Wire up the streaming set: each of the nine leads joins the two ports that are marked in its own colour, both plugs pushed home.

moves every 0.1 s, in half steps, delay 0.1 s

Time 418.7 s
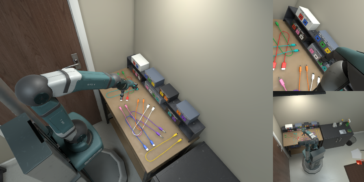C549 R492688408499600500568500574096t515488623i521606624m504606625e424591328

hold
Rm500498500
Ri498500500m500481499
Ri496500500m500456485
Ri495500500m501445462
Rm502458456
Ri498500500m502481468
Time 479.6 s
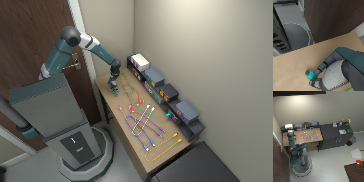C549 R468729444538587467414546523003t515535625i515560625m507545564e422605428

R557516457504450535500
R571520454508458534500
R576520455510468530500
R570520460511478524500
R559518468509486518500
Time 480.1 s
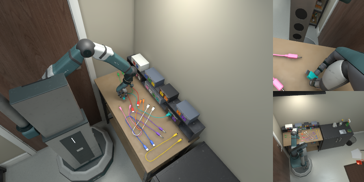C549 R485734432521596483402520497003t515535625i515560625m507545564e439620423

R546516478506492511500
R536516485505494506500
R527516489
R516514495501500502500
R506508498500500500500
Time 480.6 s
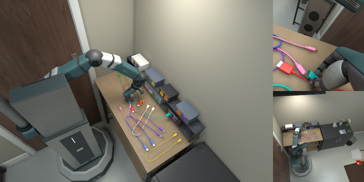C549 R494738428514598488401513493003t515535625i515561625m507545564e446631420

Rt502521492i503480492m500500499
Rt501507498i501493498m500500499
Rt500499500i500501500m500500501
Rt500497500i500503500m500500501
Rt500495500i500504500
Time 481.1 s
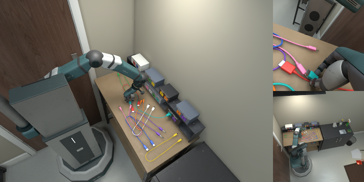C549 R494739428514598488401514493006t514533625i515563626m507545564e446631420

Rt501486499i500511499m500498503
Rt501489500m500499504
Rt501493500i500509500m499498508
Rt500499500i500503500m499500506
Rm499500505
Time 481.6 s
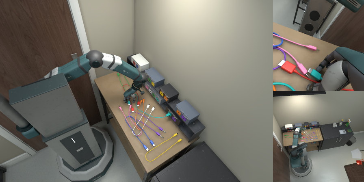C549 R494739428514598488401514493022t515522624i515573625m506543572e446631420

Rm500500503
Ri500500501m500500502
hold
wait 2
R501496502t500498500i500503500
R501490502t500494500i499508500
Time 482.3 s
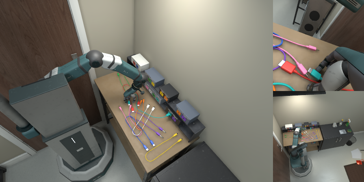C549 R494739428514598488401514493021t515522624i515573626m506543574e446631420

R498478501t500493500i500505500
R498468501t500494500
R497458502t500490500i500507500
R497450502500498500500t500494500i500504500
R497442502t500485500i500515500
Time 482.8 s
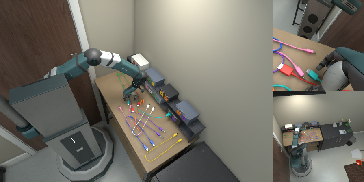C549 R494731428515598488401514493036t515512624i515582626m506543574e443625419

R497440502t500508500i500494500
R487444502498506494500t500513500
R477450503495512486500t500511499i500493499
R466462501494520479500t500510499i500491499
R457476500494528472500t500502500i500495500
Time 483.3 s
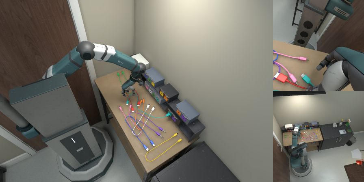C549 R489715429523596484403523500027t515519624i515579626m506543574e434611418

R450488500493536468500i500495500
R443494501496540465500t500502500i500495500
R442500499499542466500t500504500i500495500
R443504498503542465500t500503499i500496499
R446508498507542467500t501511498i501488498m500500498
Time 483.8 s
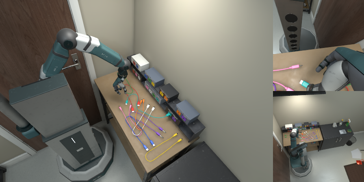C549 R477713428542586470419550530019t515523624i515571626m506543574e415595415

R448510497509542468500t500503499i500495499m501500500
R450512497511540472500t501511498i501488497m500500498
R454512499512536476500t499496501i499505501m500500501
R461510502513532480500
R467510503512528483500m500500502
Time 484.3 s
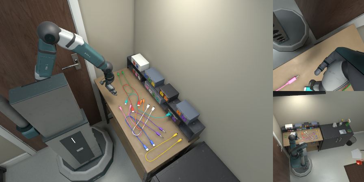C549 R464716427551576461452563560009t515529623i516564624m506543573e401588411

R471510502512524486500t500497501
R476508501510518487500
R484504502507510492500i500501500
hold
hold
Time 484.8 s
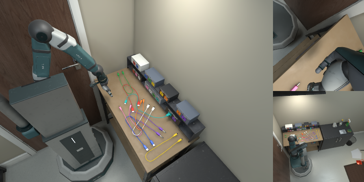C549 R458718427553574459470562573017t515524625i515569625m506543574e397587410

hold
hold
hold
hold
hold
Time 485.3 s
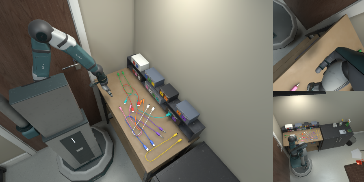C549 R458718428553574459470562573017t515524625i515569625m506543574e397587410

R500496500500502500500t500499500i500501500
R504478502504514499500t500498500
R508460504510530497500i500501500
R514458502515544496500i500501500
R521468501518552497500
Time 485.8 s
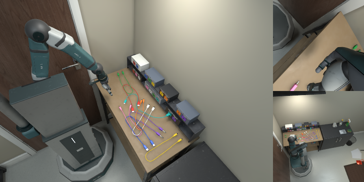C549 R459712428547576455482558579019t515523625i515570625m506543574e392585407

R527478499520558497500
R529484498523562497500
R528486497523562497500
R528490494525562496500
R528492494525562496500
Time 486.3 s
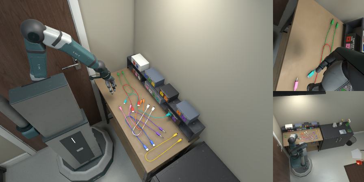C549 R465707428522585452531540586019t515523625i515571625m506543574e392585406

R528496494528560497500
R530498493528560497500
R528500491529560495500
R528502491529560495500
R526504491532558496500
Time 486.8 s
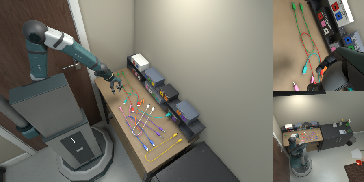C549 R472707426501595470576519562019t515523625i515571625m506543574e395586405

R527508489532558496500
R527512489532558496500
R526514491532554496500
R523518490532550496500
R518522491529544495500
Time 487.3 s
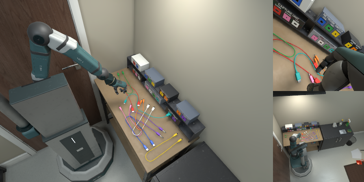C549 R479710426496600502598504517019t515523625i515571625m506543574e400588404

R517524492526538495500
R515528494522532496500
R514534495518526497500
R509536498513518498500
R506534501509510498500
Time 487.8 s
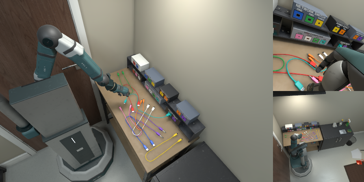C549 R483718425503597524599500486019t515523625i515571625m506543574e410592405

R503522500
hold
R499500498500500500500
hold
hold
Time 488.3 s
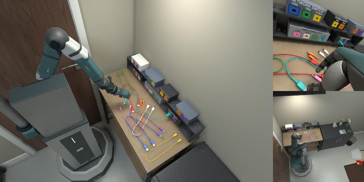C549 R484721425504596526599500483019t515523625i515571625m506543574e413593406

hold
R502524509
R504550515500498500500
R505560516500496500500
R502556513
R500546510
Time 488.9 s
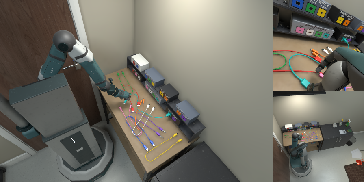C549 R484732428503596526599501485019t515523625i515571625m506543574e424600409

R502536506
R501526502
R498518501
R498510501
R500502500499500498500
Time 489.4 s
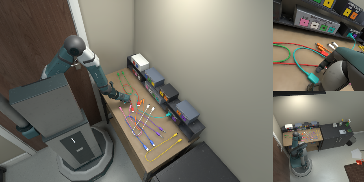C549 R484739429503596527599501486019t515523625i515571625m506543574e429605410

hold
R500500500500500500500t500506500i500495500
hold
Rt500506500i500495500
Rt500505500i500495500
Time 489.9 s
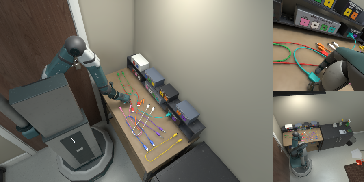C549 R484739429504596527599500486012t515528625i515566625m506543574e429605410

Rt500505500i500495500
Rt500505500i500495500
Rt500505500i500495500
Rt500501500i500498500
Rt500506498i501495498m500500499
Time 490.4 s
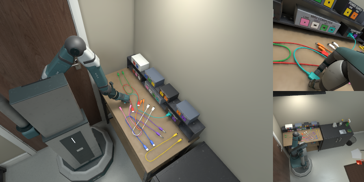C549 R484739429504596527599500486006t515532625i515561626m506543574e429605410

Rt501511496i502490496m500500497
Rt501514495i502487495
Rt501511497i502490497m500500497
Rt501506498i501494498m500500497
Rt501505499i501495499m500500497
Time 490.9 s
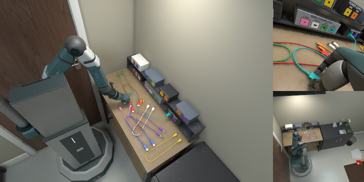C549 R484740429504596527599500486004t515533624i516560625m507544571e429605410

Rm500500497
Rm500500497
Rm500500497
R500500500493490500500t500505499i500496499
R500500503480476500500t500504499i500497499
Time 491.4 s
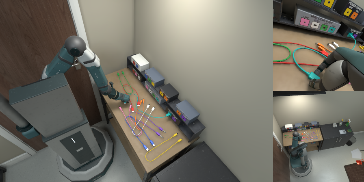C549 R484740429503597525599500489005t515533624i516561625m507544566e429605411

R500500503473464501500m500500501
R497500502472462499500
R494500502472460496500t500503499
R492500503472460496500
R490502503474460495500
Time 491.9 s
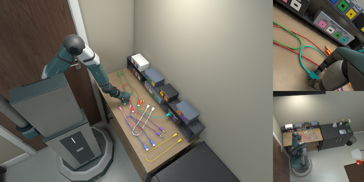C549 R483740429501600499597499524005t516533624i516561625m507544567e428604412

R488502501474460492500
R487502500474462489500
R487504500475462487500
R488504501474462485500
R486504501475462484500
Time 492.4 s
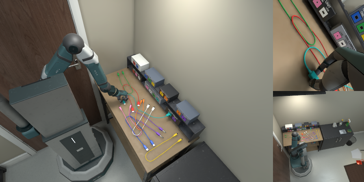C549 R481739428517596477582500558005t516533624i515562625m507544567e427604413

R488504501476464481500
R491506502476466478500t500503499i501495498
R495506504476466475500
R496506505477468473500i501495499
R500506507479470469500t500504499
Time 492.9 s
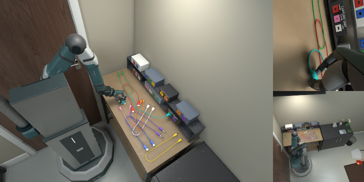C549 R480740428545583467559500581005t515532624i516561625m507544567e429607416

R504506509479472466500
R507506510479474466500
R506506508476476468500
R506504508472474473500
R507502510467474477500i500497499
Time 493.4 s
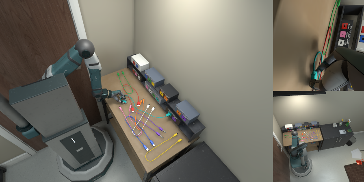C549 R483740431577554466535508593005t515532624i516561625m507544567e437617421

R506504508464474479500
R508504507463476481500m500500501
R506502505471482485500
hold
hold
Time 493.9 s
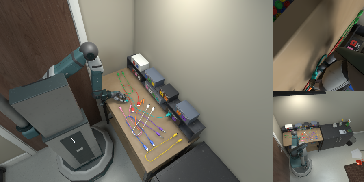C549 R485740432588536469523526594005t515532624i516561625m507544568e439621424

R500500500500500500500
hold
Rt501507498i501493498
Rt501511497i501489497m500500498
R500490503i502489497m500500497
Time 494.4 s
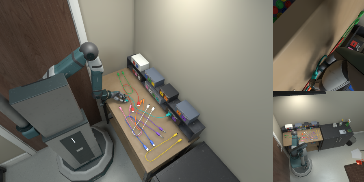C549 R485740432588536469522526594004t515533624i516560625m507544567e440621424

R496472505
R492456516503498500500m500501497
R487448530506494501500t501511497
R481446547508492504500
R474448568512488506500
